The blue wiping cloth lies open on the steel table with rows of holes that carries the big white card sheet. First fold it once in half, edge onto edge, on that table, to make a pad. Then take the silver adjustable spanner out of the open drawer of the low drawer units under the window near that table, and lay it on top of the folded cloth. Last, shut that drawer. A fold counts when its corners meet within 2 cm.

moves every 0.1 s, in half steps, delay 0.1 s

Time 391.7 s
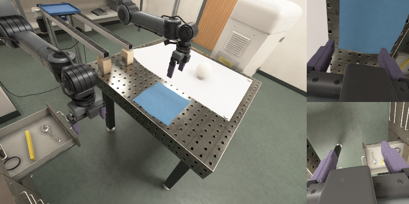C545 R464623332500600500435500424094e391569386 L551609416500600500435500424094e480563472

hold
B501500505
B503498519
B507497537
B510496551
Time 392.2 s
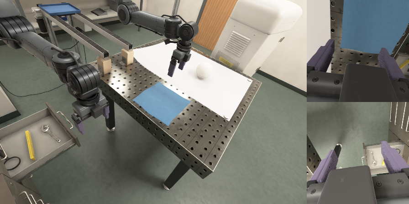C545 R469623334500600500438500422094e393569385 L553609421500600500438500422094e480563473

B511495559
B511494562
B510495557
B509496547
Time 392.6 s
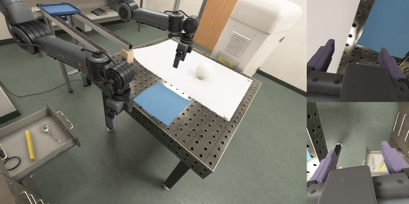C545 R493623344500600500453500412094e408569381 L559609445500600500453500412094e478563483

B506497532
B502499514
hold
hold
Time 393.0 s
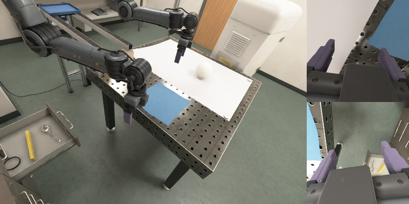C545 R503623350500600500460500408094e418569379 L561609456500600500460500408094e476563488

hold
hold
hold
hold
R500508500e500508500 L500508500e500508500
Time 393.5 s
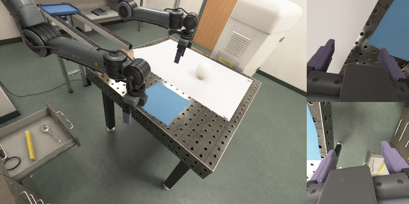C545 R503623350500600500460500408094e417569380 L561609456500600500460500408094e477563488

R500522500e500522500 L500522500e500522500
R498536500e500536500 L498536500e500536500
R500546500e500542500 L500546500e500542500
R500552500e500542500 L500552500e500542500
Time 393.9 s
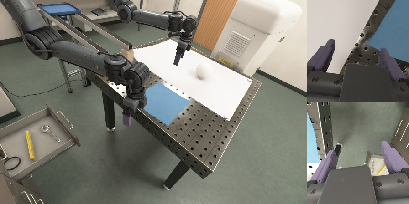C545 R503627350500600500460500408094e417573380 L561614456500600500460500408094e476568488

R500544500e500540500 L500544500e500540500
R500540500e500540500 L500540500e500540500
R500540500e500540500 L500540500e500540500
R500538500e500540500 L500538500e500540500
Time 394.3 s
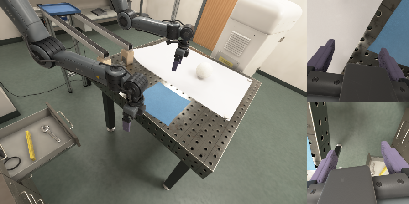C545 R503638350500600500460500408094e417582380 L561624456500600500460500408094e476577488

R500540500e500540500 L500540500e500540500
R500536500e500540500 L500536500e500540500
R500524500e500536498 L500524500e500536500
hold
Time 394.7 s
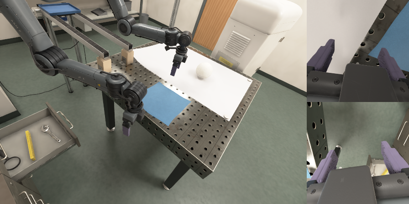C545 R503647350500600500460500408094e417591380 L561633456500600500460500408094e476586488

hold
hold
hold
hold
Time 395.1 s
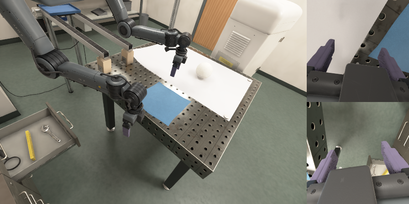C545 R503648350500600500460500408094e417593380 L561634456500600500460500408094e477588488

R510494514500486500495 L499498490500486500495
R519486526500470500490 L501496479500470500490
R522482531500466500500 L502496475500466500500
R521484532500466500485 L502496475500466500485
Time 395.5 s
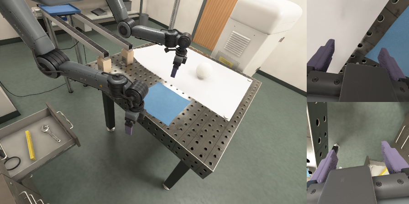C545 R505646353500600500471500404094e418593380 L561633454500600500471500404094e477587487

R519486532500466500500 L500496475500466500500
R521484532500466500493 L500498475500468500495
R522484529500466500500 L500496475500468500500
R522484531500466500495 L500496475500466500495
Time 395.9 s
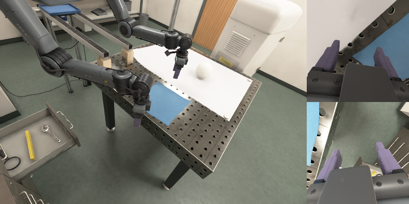C545 R509642360500600500497500400075e421592382 L561633448500600500496500400074e479586485

R521484532500468500500 L500496475500466500500
R521484532502468500495 L500496475500466500496
R520484530502466501500 L500496475500466500500
R521484532500466500495 L499496473500468500495
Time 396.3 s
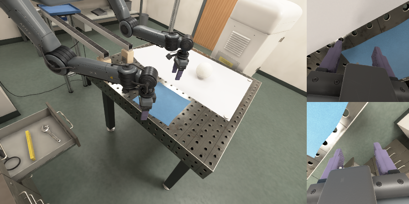C545 R514639367500600500522500402065e425590384 L561632443500600500523500403065e481584482

R522484531500466500500 L500496475500468500500
R520486530500466500495 L500496475500466500495
R521484532500466500500 L500498475500466500500
R521482532500466500495 L500496475500466500495
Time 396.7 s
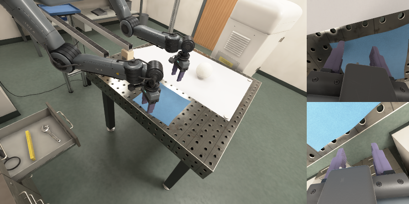C545 R519635374500600500547500412055e430588386 L561631437500600500547500412055e483581478

R520484530500468500500 L500496475500466500500
R520484530500468500495 L502496475500468500495
R521484532500466500500 L502496475500468498500
R520486530500468500500 L500496477500468500500
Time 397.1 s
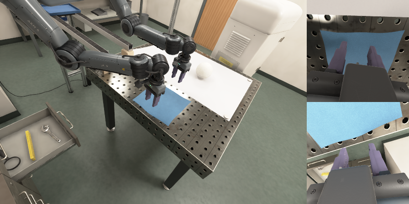C545 R523632381500600500568500427045e434585388 L561630432500600500568500427045e484578474

R513490517502482500500 L499498488500480500500
hold
R500500500500500500500 L498502500
hold
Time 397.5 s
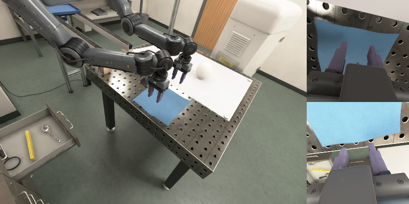C545 R526629385500600500579500438045e437583389 L561629429500600500579500438045e485576471

R502506500 L500506500
R501540498 L501540498
R500576498 L500578498
R499590496 L500590498
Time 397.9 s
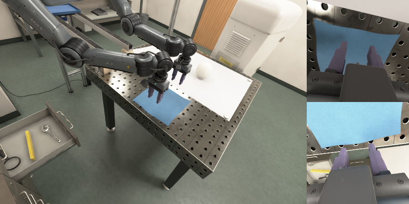C545 R527633385500600500578500438045e437583388 L561633429500600500579500438045e484576470

R501582498 L501582498
R502558500 L504558499
R500536500 L502536500
R500528500 L500528500
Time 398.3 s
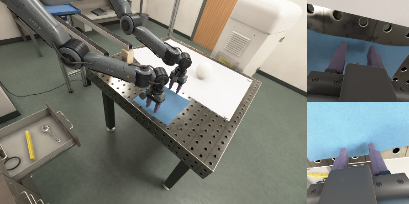C545 R527650384500600500578500438045e438582385 L561650428500600500579500438045e485573466

R500526500 L500524500
L500514500
R494514501
hold
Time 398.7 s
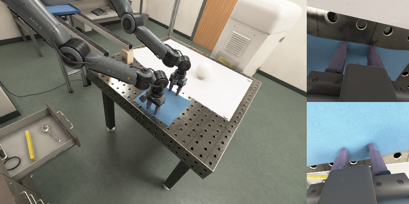C545 R528654384500600500578500438045e439581384 L562654428500600500579500438045e486572465

hold
R492512502500498500490 L493512504500500500490
R492508502500498500490 L493508504500500500490
R492508502500500500490 L493508504500500500490
hold
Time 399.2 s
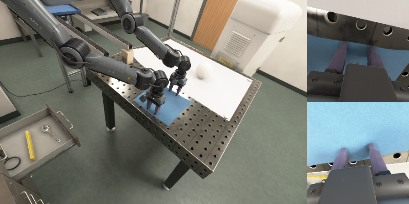C545 R528654384500600500579500439045e439581384 L562654428500600500579500438045e486572465

R494508501500500500492 L493506504
L495506503500500500491
hold
R494508501500500502504
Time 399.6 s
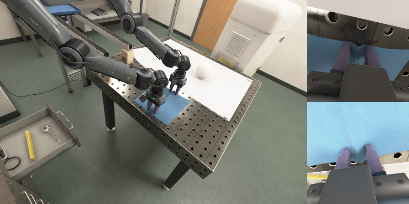C545 R528654384500600500579500438034e439581384 L562654428501600500579500438028e486572465

hold
R494508501500500500490 L494506501500500502492
L494508501
hold
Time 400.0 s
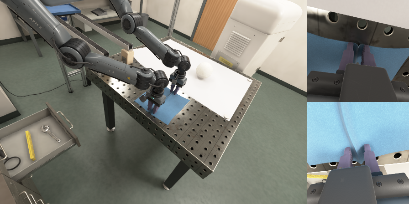C545 R528654384500600500579500438027e439581384 L562654428500600500579500438019e486572465

hold
R494508501500500500503
hold
R494508501502500501494 L495508503500500500492
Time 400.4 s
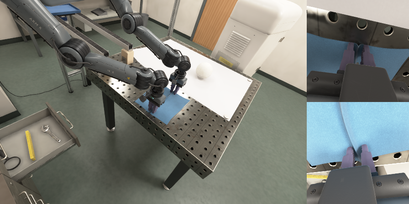C545 R528654384500600499579499438018e439581384 L562654428500600500579500438019e486572465

hold
R494508501500500500500
hold
hold
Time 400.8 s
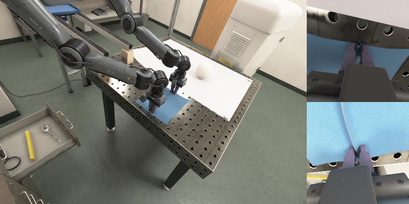C545 R528654384500600500579500438012e439581384 L562654428500600500579500438011e486572465

hold
R494508501500500502494 L495506503500500500494
R494508501500500502494 L495506503500500500494
hold
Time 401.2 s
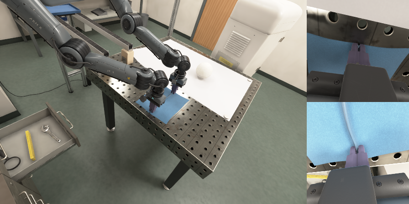C545 R528654384500600500579500438004e439581384 L562654428501600500579499438003e485573465

hold
hold
hold
hold
hold
L497506503500500502500
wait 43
R494490501 L495488503
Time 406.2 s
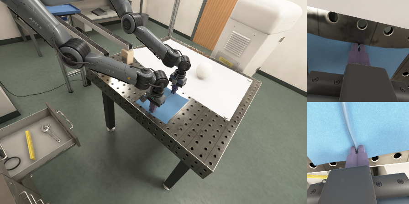C545 R528654384500600500579500438004e439581384 L562654428500600500579500438003e486572465

R494468501 L497468503
R499438502500500500495 L500440500
R502418501 L502418500
R502412500 L500412500
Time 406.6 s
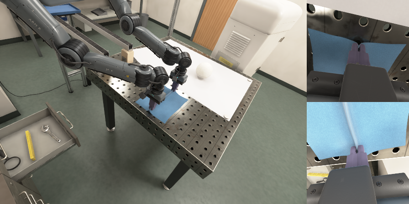C545 R527646384500600500579500438003e438583386 L561646428500600500579500438003e484574467

R498412500500500500500 L498412500
R500412500 L500410500
R502418500 L500416500
R502448500 L500448500
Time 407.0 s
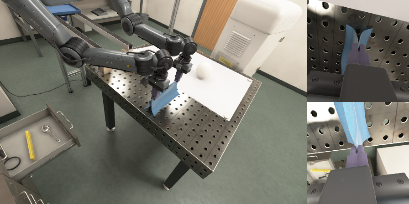C545 R527627384500600500579500438003e438583389 L561627428500600500579500438003e486575471

L500484500
hold
hold
hold
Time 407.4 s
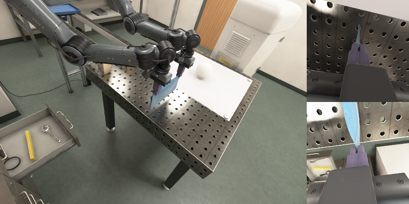C545 R527620384500600500579500438003e439582391 L561620428500600500579500438003e488575473

R500500500
hold
hold
hold
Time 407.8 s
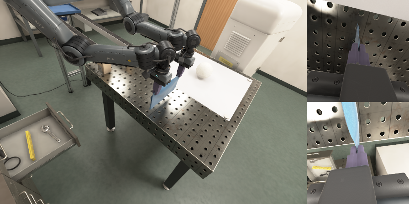C545 R527620384500600500579500438003e439582391 L561620428500600500579500438003e488575473

hold
hold
hold
hold
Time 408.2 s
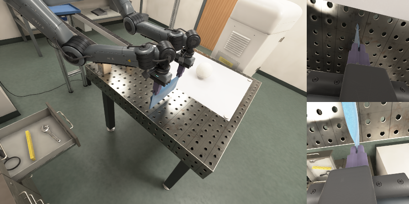C545 R527620384500600500579500438003e439582391 L561620428500600500579500438003e488575473

hold
hold
hold
hold
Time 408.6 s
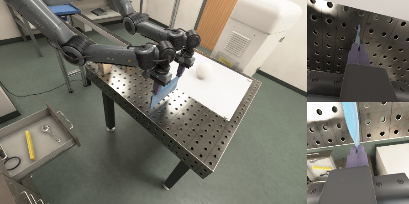C545 R527620384500600500579500438003e439582391 L561620428500600500579500438003e488575473

hold
hold
hold
hold
R476518519e470524504 L476516519
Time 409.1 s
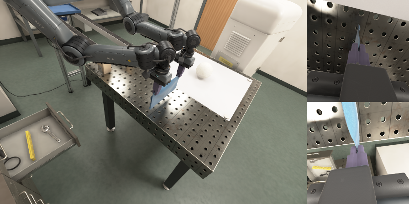C545 R527620384500600500579500438003e439582391 L561620428500600500579500438003e488575473

R452536537 L452534537
R438550549 L438550549
R445550545 L443552543
R454550537 L454552537
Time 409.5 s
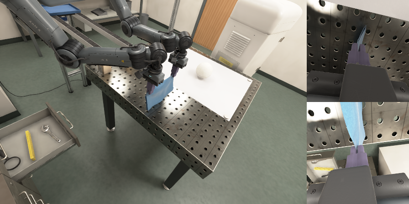C545 R517628392500600500579500438003e427590394 L551628436500600500579500438003e479586484

R453554535 L454554537
R450558538 L450558538
R450558538 L452558539
R452556537 L454556537
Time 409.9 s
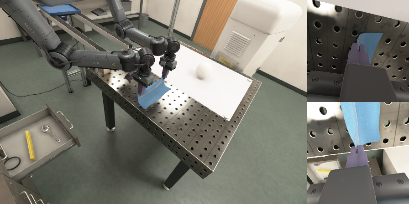C545 R507639399500600500579500438003e418594395 L542639443500600500578500438003e471592490

R456552536 L455554534
R462542528 L460542531
R471528522502500500511 L469528524500500500510
R481514515 L481514515
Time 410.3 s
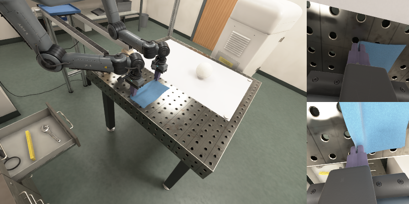C545 R497650407500600500579500438003e408597395 L532650451500600500579500438003e459597495

R486504512500500500525 L486504510500500500525
R488498509 L490498509
R490498509 L490498509
R493498506 L493500506
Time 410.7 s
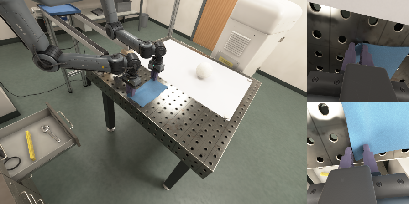C545 R494652410500600500579500438028e405598395 L528652454500600500579500438021e455598498

hold
hold
hold
hold
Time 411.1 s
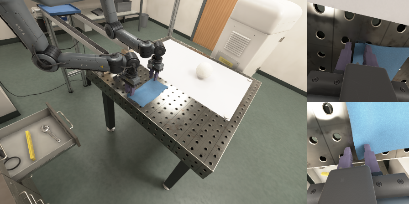C545 R493651411500600500579500438028e404598395 L527652455500600500579500438028e455598499

hold
R500456498500486500500 L500466500
R495416497500472500500e499498513 L500432500
R475418492500468500500e480502511 L503420503
R446442481500466500500 L503426505502500500512
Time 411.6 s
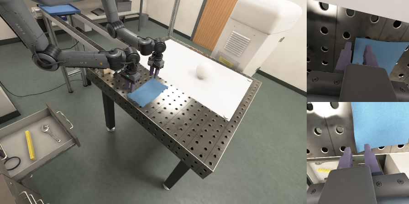C545 R492642410500600500585500447028e404598397 L527644455500600500579500438028e458597503

R418472469500466502500 L518452522505500495500
R406492464500468502500 L538478544508498490500
R402502465498470500500 L547486556512498489500
R402504465498470500500 L549484556511498487500
